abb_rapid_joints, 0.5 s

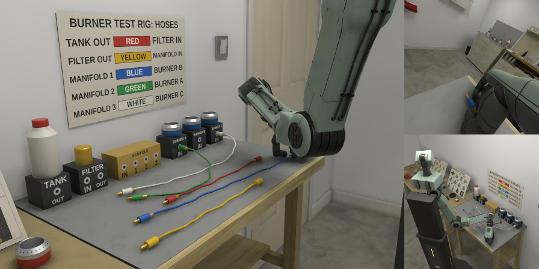R joints 69 13 91 -41 -111 106, 114 -481 2, -4 -14 -99, -99 10 3, 21, tips 22 28 128, 23 85 130, 8 52 90, -13 48 79. Torso joints 747. Base. Camera 304 675 383, 8 -96 -25, -100 -8 -2
MoveAbsJ [69.3,13.5,91.0,-40.8,-111.0,106.1], vmax, fine, tool0;
g_MoveTo 21.1;
Set_thumb [22.0,28.4,128.4];
Set_index [22.5,84.9,130.4];
Set_middle [8.1,52.5,89.6];
Set_ring [-13.5,48.4,79.4];
Set_torso [747.0];
Set_base [0.0,0.0,0.0];

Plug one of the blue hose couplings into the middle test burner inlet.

MoveAbsJ [69.2,13.2,90.6,-40.7,-110.4,106.6], vmax, fine, tool0;
g_MoveTo 20.9;
Set_thumb [22.0,29.9,128.4];
Set_index [22.5,83.4,130.4];
Set_middle [8.1,52.5,89.7];
Set_ring [-13.5,48.0,79.0];
